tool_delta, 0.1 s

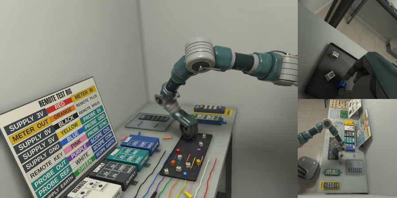R 136 535 997, 0 100 1, 88 1 -48, 9, tips 15 30 125, 15 64 125, 7 43 74, -10 40 66, -21 40 59. Base. Camera 561, -3 32 95, 100 10 0

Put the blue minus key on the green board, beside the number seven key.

R500500503500500500500t500500500i500500500m500500500r500500499l500500500 B500500500
